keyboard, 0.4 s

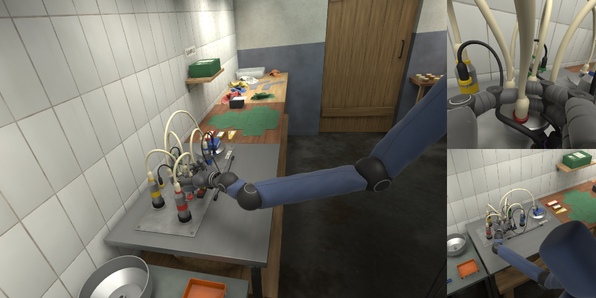R -225 565 884, -70 22 68, 70 -4 72, 5, tips 0 -15 155, 15 9 156, -15 17 161. Base. Camera 701, -5 47 88, 99 12 0

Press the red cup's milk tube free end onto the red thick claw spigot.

> r2 x5
